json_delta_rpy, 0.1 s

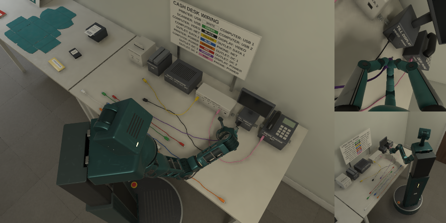R 575 234 87, 64 38 -67, 73 -58 37, 2, tips 0 -13 152, 1 1 146, -12 7 152. Base. Camera 158 -327 1292, 4 53 -85, 99 -12 -3

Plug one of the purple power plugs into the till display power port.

{"arm": {"position": {"x": 15.6, "y": 3.6, "z": -6.7}, "rotation": {"roll": 0.0, "pitch": 0.0, "yaw": 3.8}, "grip": 0.00, "thumb": {"thumb_x": 0.0, "thumb_y": 1.0, "thumb_z": 0.0}, "index": {"index_x": -1.1, "index_y": 0.0, "index_z": -0.5}, "middle": {"middle_x": 1.0, "middle_y": -1.0, "middle_z": 0.0}}}
